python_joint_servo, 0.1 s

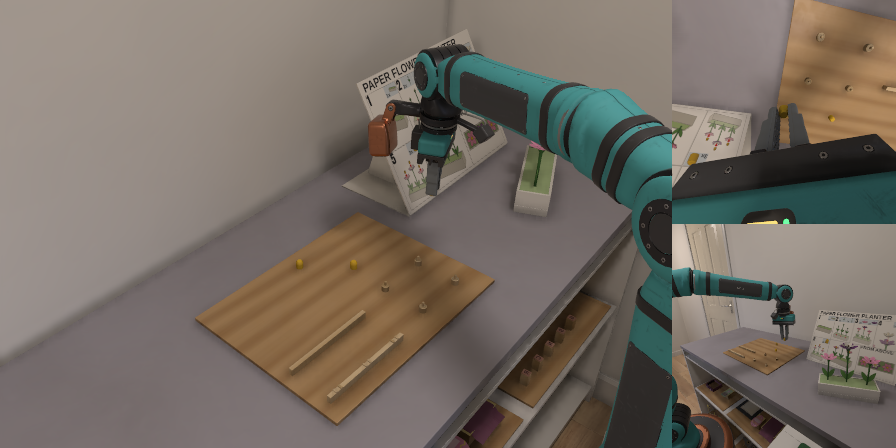R joints 6 -1 101 1 79 -50, 646 -55 155, 0 1 -100, -70 72 1, 13. Camera -219 568 819, 73 -36 -58, -45 -89 -1
arm.servo_j([0.098, -0.014, 1.766, 0.012, 1.385, -0.874])
arm.gripper.move(0.013)

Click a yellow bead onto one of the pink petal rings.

arm.servo_j([0.217, 0.017, 1.700, 0.003, 1.420, -0.992])
arm.gripper.move(0.000)
